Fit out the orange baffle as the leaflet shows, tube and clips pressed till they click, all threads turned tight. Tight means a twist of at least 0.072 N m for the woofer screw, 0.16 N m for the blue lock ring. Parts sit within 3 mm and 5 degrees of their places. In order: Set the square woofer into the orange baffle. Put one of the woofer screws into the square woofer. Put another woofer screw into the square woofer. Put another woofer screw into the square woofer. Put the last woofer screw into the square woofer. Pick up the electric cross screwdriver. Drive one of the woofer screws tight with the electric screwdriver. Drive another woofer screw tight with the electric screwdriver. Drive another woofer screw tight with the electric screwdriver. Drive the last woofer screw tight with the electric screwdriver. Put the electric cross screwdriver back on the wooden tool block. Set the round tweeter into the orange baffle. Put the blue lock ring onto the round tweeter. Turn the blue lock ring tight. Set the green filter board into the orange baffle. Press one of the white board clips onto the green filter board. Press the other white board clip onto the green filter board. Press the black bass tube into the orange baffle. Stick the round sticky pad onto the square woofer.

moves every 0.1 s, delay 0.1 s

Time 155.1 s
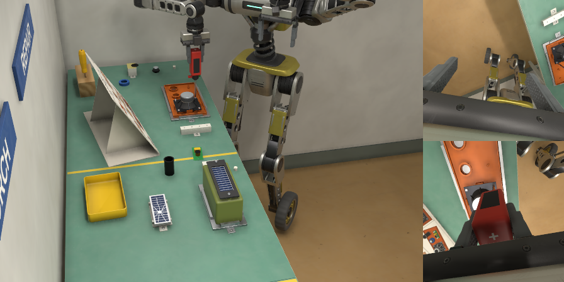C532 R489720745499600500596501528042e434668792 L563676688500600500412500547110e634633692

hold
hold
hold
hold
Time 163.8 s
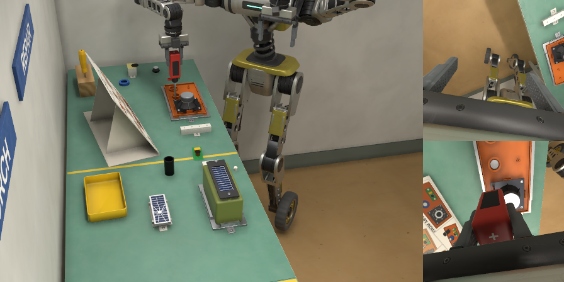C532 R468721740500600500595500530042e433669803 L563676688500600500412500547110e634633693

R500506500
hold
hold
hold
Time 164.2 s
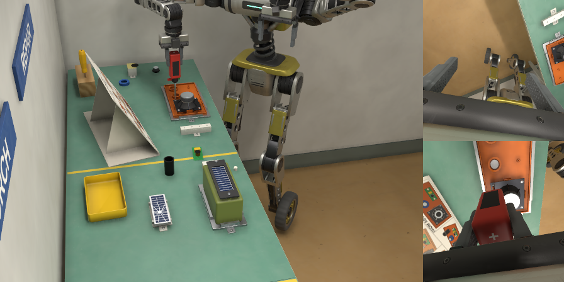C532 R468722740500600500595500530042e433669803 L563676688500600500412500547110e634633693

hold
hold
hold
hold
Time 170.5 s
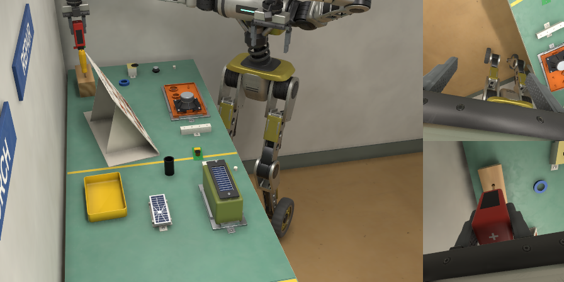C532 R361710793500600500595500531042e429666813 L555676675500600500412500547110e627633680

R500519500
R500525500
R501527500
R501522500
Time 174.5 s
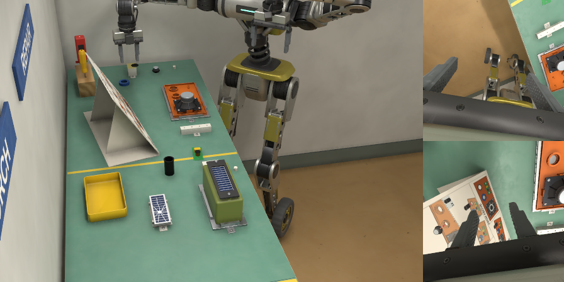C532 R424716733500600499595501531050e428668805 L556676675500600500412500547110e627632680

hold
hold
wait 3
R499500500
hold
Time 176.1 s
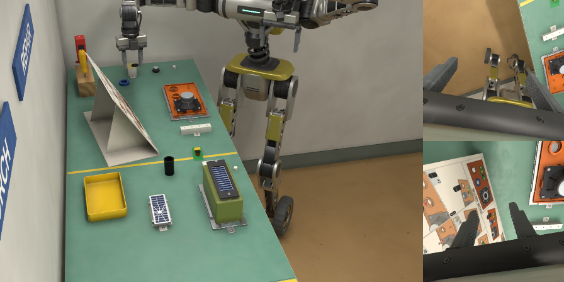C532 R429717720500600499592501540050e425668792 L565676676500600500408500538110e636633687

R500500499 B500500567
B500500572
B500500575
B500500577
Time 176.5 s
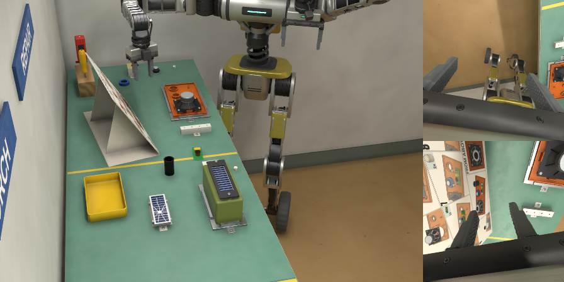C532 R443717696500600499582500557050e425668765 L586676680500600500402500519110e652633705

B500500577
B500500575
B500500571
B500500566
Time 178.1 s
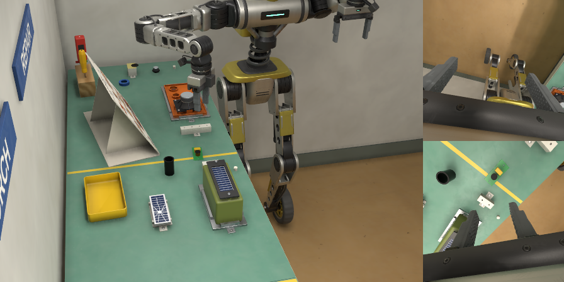C532 R498717641500600499545501589050e448668694 L631676693500600500405500470110e678633747

B558500501
B555500501
B548500500
B539500500
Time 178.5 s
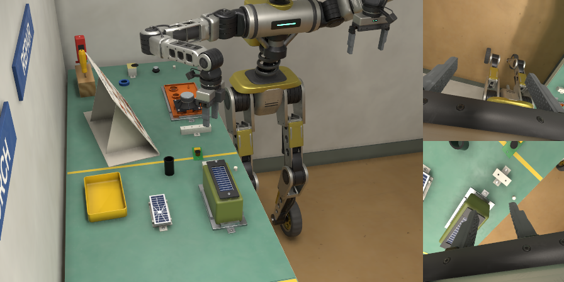C532 R506717613500600499545500589050e458668664 L640676666500600500405500470110e687633718

B526500500
B511500500
B501500497
B498500491
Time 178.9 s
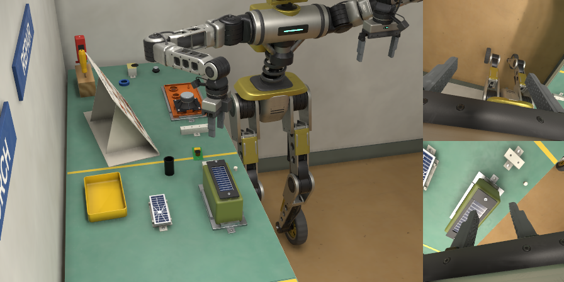C532 R509717604500600500545500589050e460668657 L642676656500600501405500470110e689633711

B499500484
B501500477
B501500469
R499500501 L499500500 B501500462
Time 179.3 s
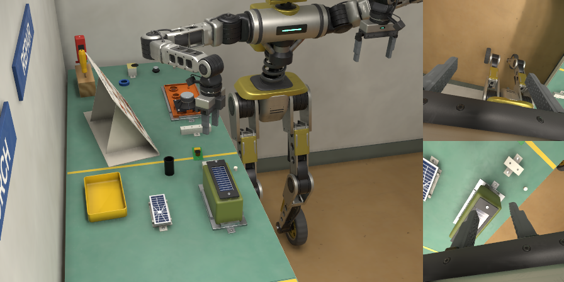C532 R503717608500600499549501587050e456668663 L639676654500600500403500475110e688633706

B500500456
B500500450
B500500445
B500500439
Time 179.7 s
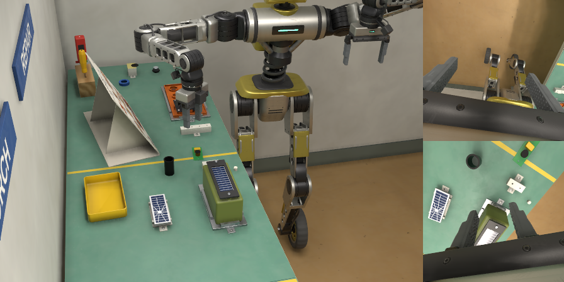C532 R488717618500600499560501580050e449668679 L628676646500600500401500488110e684632690

R499500500 B500500434
B500500430
B500500427
B500500424
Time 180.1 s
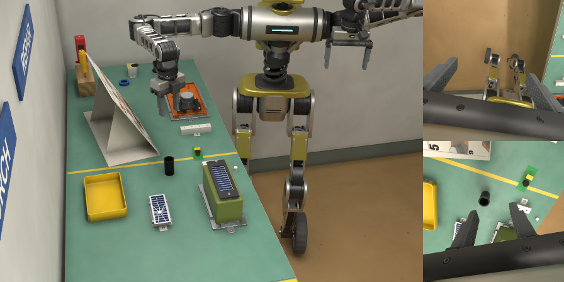C532 R467717637500600499575501566050e441668704 L610676636500600500400500508110e674632668

L499500500 B500500421
B500500419
R500500501 B500500418
B500500418
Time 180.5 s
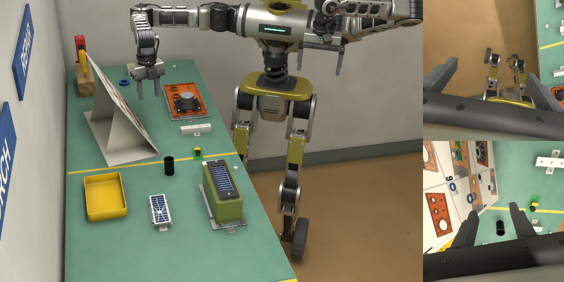C532 R448717664500600499589501546050e439668736 L587676629500600500405500532110e656632645

B500500418
B500500418
B500500420
B500500422
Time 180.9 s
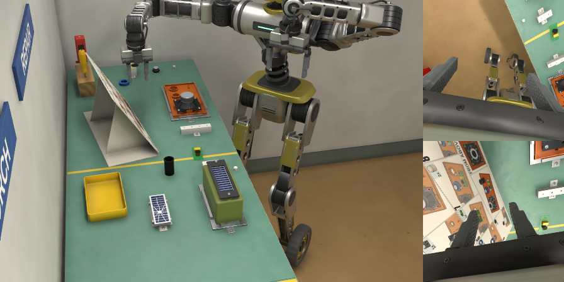C532 R436717697500600499597501522050e445668769 L561676628500600500416500554110e632632626

B500500425
B500500428
B500500433
B500500437
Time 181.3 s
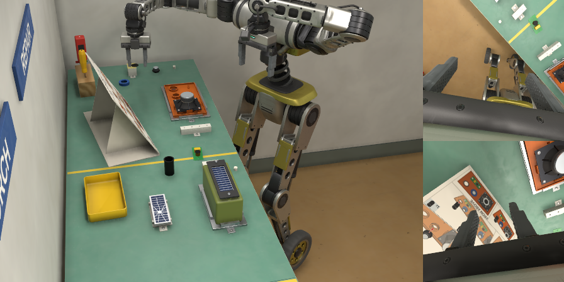C532 R432717733499600499600501496050e462668803 L535676634500600500433500574110e601632613

R500500499 B500500442
B500500447
B500500453
L501500499 B500500460
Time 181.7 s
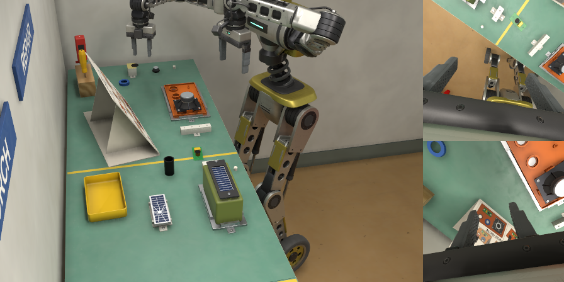C532 R435717757499600499598501479050e475668819 L520676641500600500447500585110e581632609

B500500467
R500500499 B500500473
B500500480
B500500487
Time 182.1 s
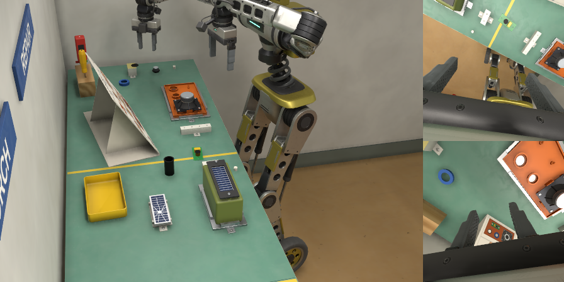C532 R438717769499600500596501471050e482668826 L512676646500600500455500589110e573633609

R500500499
hold
hold
hold
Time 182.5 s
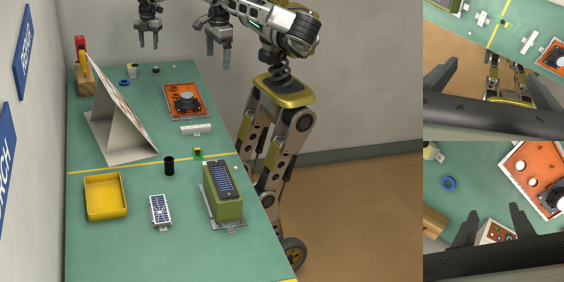C532 R439717771499600500595501468050e484668828 L510676647500600500457500590110e570633609

hold
R500505507
R499512516
R498519526
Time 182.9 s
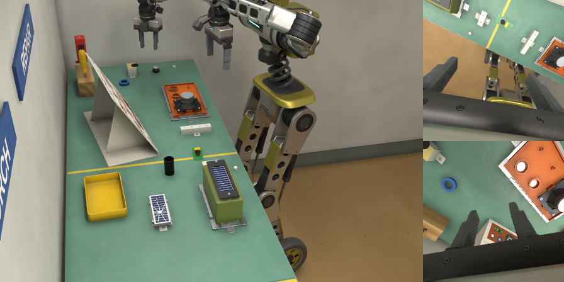C532 R439718773499600500595501468050e485669828 L510676647500600500457500590110e570633609

R498524533500499500500
R498529539
R497531542500499500500
R497532543
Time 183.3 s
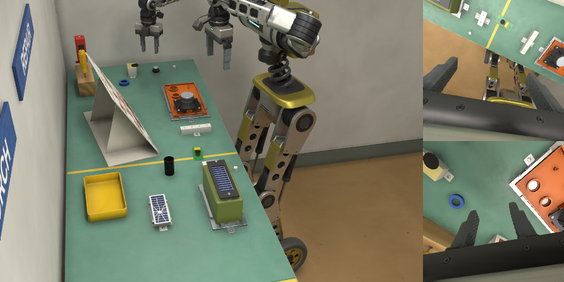C532 R438730789500600500595500469050e492670834 L510676647500600500457500590110e570633609

R497532543
R497533543500499500500
R498534541
R498533536
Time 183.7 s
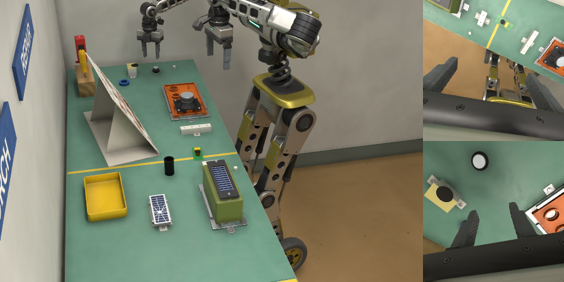C532 R437744808500600499596500471050e499670838 L510676647500600500457500590110e570633609

R498531531501500500500
R499525520
R499518510
R499509504
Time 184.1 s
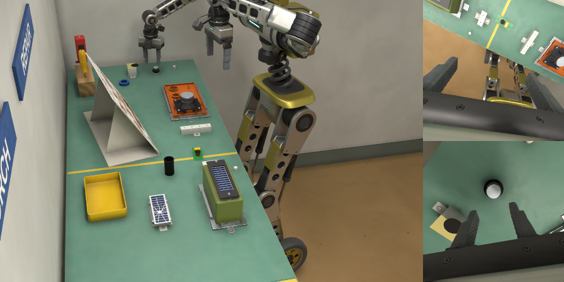C532 R436757819500600500596500471050e499671838 L510676647500600500457500590110e570633609

R500503501
hold
hold
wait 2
R503503504
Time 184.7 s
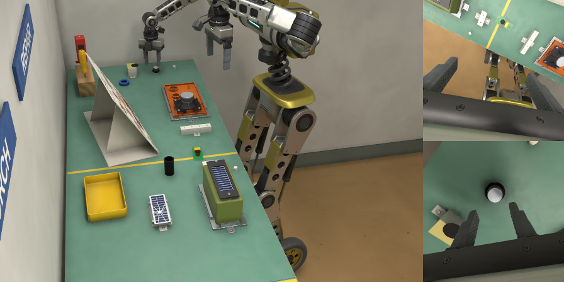C532 R436758820500600500596500471050e498671838 L510676647500600500457500590110e570633609

R506507508
R508513510
R507516509
R504516505
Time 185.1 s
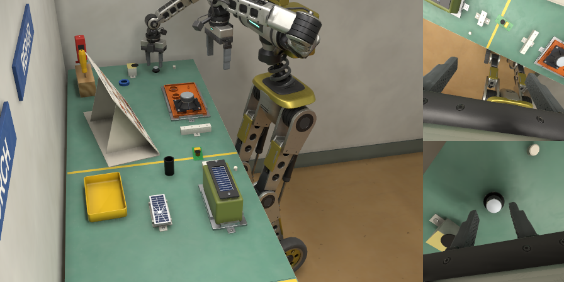C532 R439763823500600500596500471050e499671838 L510676647500600500457500590110e570633609

R501513501
R500507500
R500502500
hold
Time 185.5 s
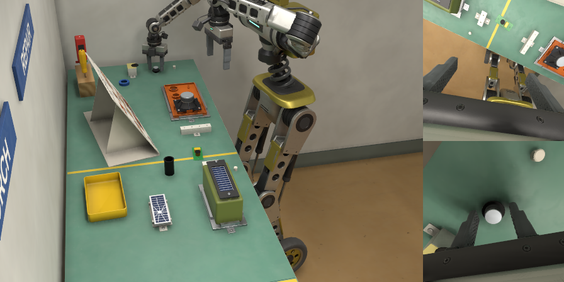C532 R440767824500600500596500471050e498672838 L510676647500600500457500590110e570633609

R500500500500500500460
R500500500500500500460
R500500500500500500465
hold
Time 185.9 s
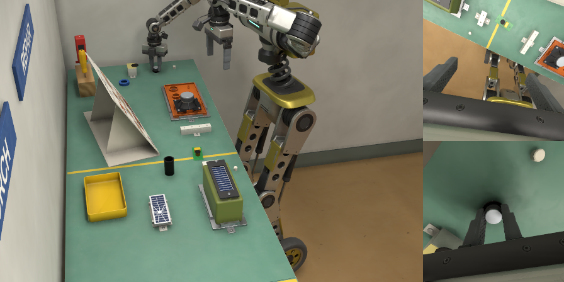C532 R440767824500600500596500471025e498672838 L510676647500600500457500590110e570633609

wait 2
R501491497
R503483492
R509481478
R514483463
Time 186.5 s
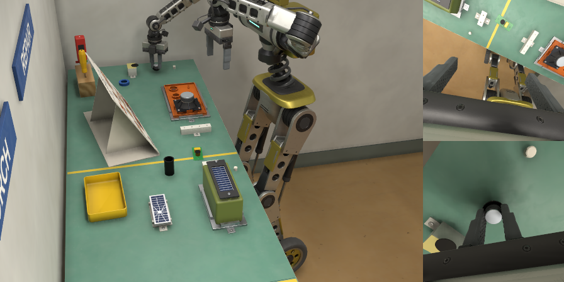C532 R441762821500600500596500471025e500671839 L510676647500600500457500590110e570633609

R517485453
R519488448
R520491447
R521493446
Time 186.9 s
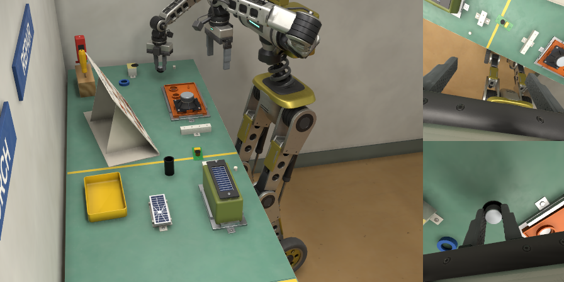C532 R448756800500600501596500471025e501670839 L510676647500600500457500590110e570633609

R521494446
R520495446
R520496446e473508481
R520498447e471508477
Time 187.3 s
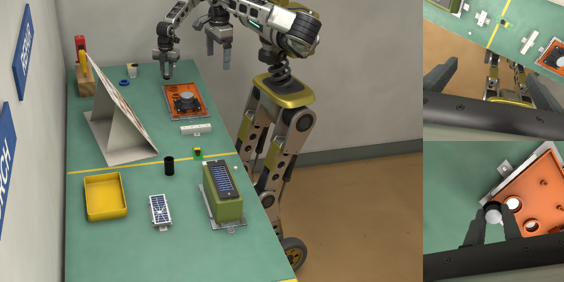C532 R457754776500600500596500471025e494674835 L510676647500600500457500590110e570633609

R518500452e472508475
R517505459
R511508471
R507510483
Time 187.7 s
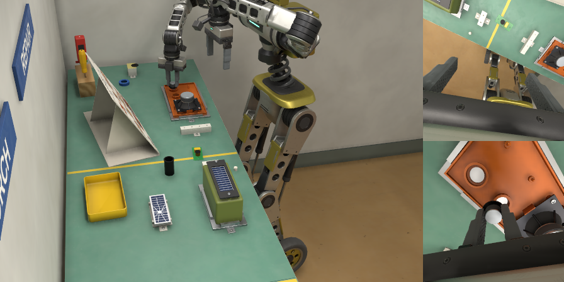C532 R465755756500600501596500471025e481677824 L510676647500600500457500590110e570632609

R503507492
hold
hold
hold
R500500501
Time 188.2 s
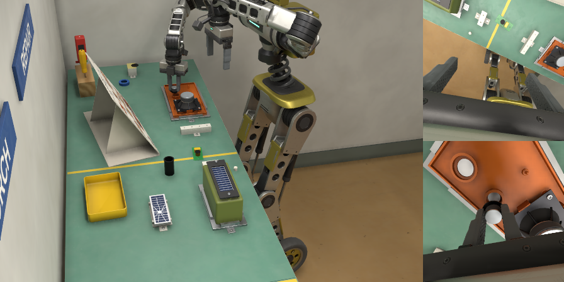C532 R466757753500600500596500471025e478680820 L510676647500600500457500590110e570632609

R501502502
R503504503
R503504503
R502504503
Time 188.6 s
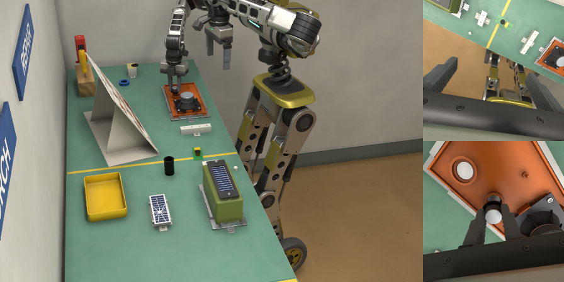C532 R467758754500600500596500471025e479680821 L510676647500600500457500590110e570633609

R502504503
R502505502
R501505500
R500504500
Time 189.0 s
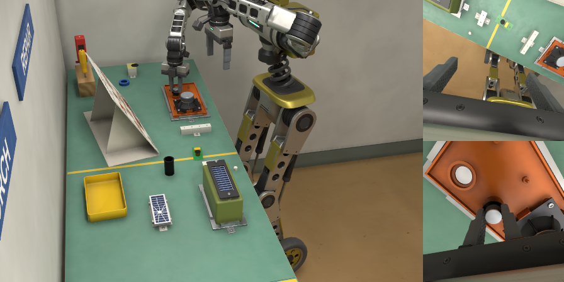C532 R468760755500600500596500471025e480680821 L510676647500600500457500590110e570633609

R499502500
R499502500
R500503500
R500503500
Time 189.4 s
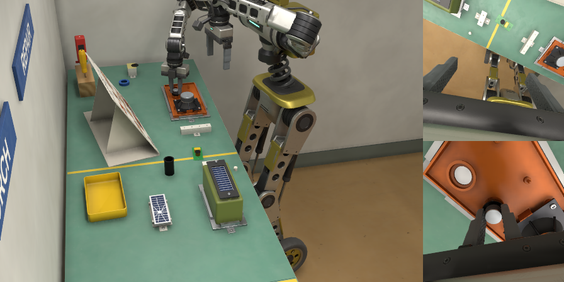C532 R467762755500600500596500471025e479681821 L510676647500600500457500590110e570633609

R500503500
R500503500
R500504500
R500504500
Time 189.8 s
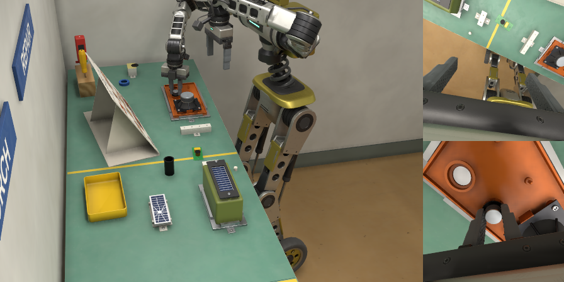C532 R467763755500600500596500471025e479681821 L510676647500600500457500590110e570633609

R500500500
hold
hold
hold
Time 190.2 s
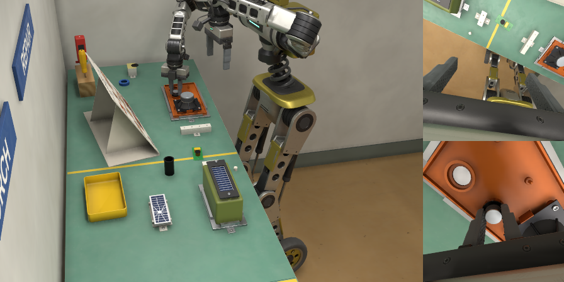C532 R467763755500600500596500471025e479681821 L510676647500600500457500590110e570633609

hold
hold
R500500500500500500513
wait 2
R501500500
R500498500
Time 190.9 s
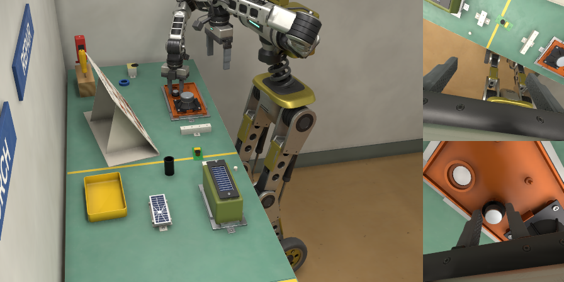C532 R467763755500600500596500471038e479681821 L510676647500600500457500590110e570633609

R500489501500498500500
R496481502500495500504
R484480509500486500500
R472484517500475500508
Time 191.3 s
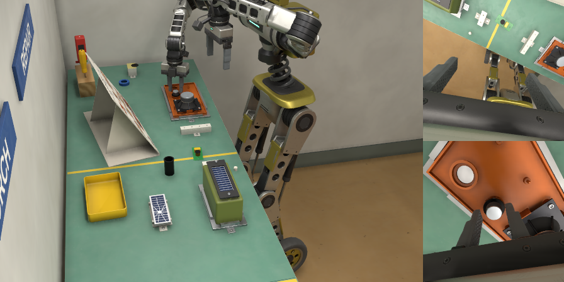C532 R467759755500600500597500474040e480680822 L510676647500600500457500590110e570633609

R463490523500468500500
R457495526500465500505
R454498527500463500500
R454500527500462500506
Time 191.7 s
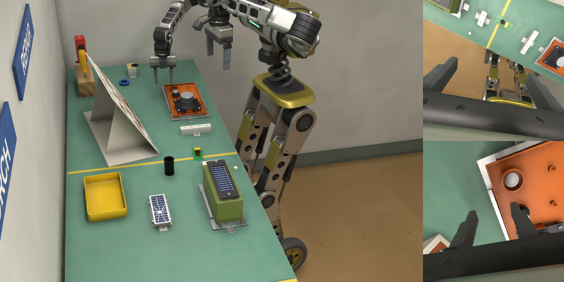C532 R451754765500600500598500518053e483676826 L510676647500600500457500590110e570633609

R454501527500463500500
R454502528500463501505
R454503528500462501500
R455505527500463500504
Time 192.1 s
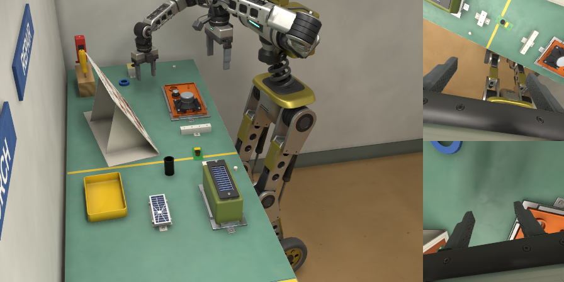C532 R431754777500600500573500568064e481676824 L510676647500600500457500590110e570633609

R458508526500468500500e485504481
R463511523501475501500
R473513516501486501500
R484513509
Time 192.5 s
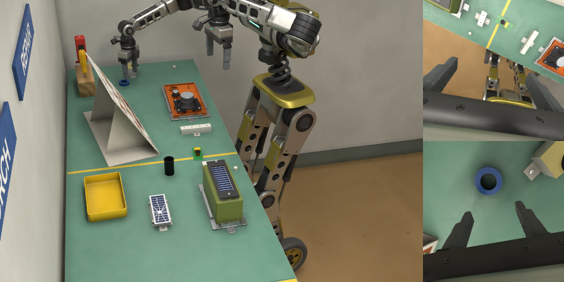C532 R413757788500600500534500594068e475679816 L510676647500600500457500590110e570633609

R493508504
hold
hold
R500500501
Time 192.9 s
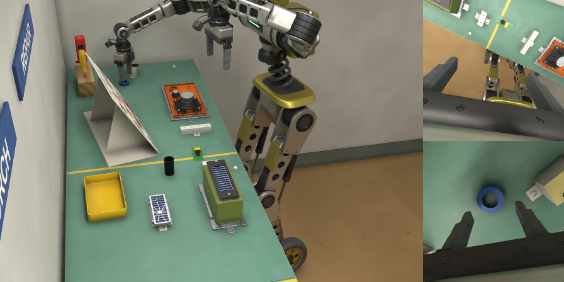C532 R409761791500600500530500595068e473681812 L510676647500600500457500590110e570633609

R499502501
R495508500
R492514499
R493517499
